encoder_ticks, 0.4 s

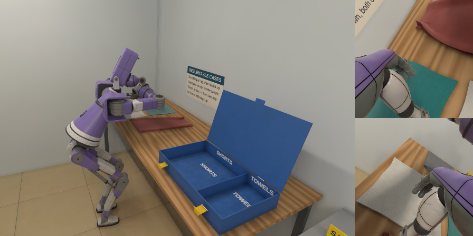R joints 122 -4 -86 108 77 -54 25, 280 256 118, -6 8 -100, -4 100 8, 73, tips 15 3 125, 21 90 125, 4 91 125, -13 91 122. L joints 118 81 -77 102 96 -66 -14, 507 368 118, -6 8 -99, -83 55 9, 73, tips 15 -3 124, 21 -91 126, 4 -91 125, -13 -92 122. Torso joints 321. Base. Camera -192 -1614 789, 42 83 -37, 90 -43 6
3440,1999,1068,3278,2920,1431,2333,73,15,3,125,21,90,125,4,91,125,-13,91,122,3388,2965,1172,3204,3140,1294,1887,73,15,-3,124,21,-91,126,4,-91,125,-13,-92,122,321,0,0,2048

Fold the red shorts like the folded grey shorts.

3436,2136,1074,3362,2871,1408,2413,64,15,7,124,21,87,125,4,89,125,-13,89,122,3382,2925,1176,3226,3091,1317,1987,63,15,-9,124,21,-89,126,4,-89,125,-13,-90,122,321,0,0,2048
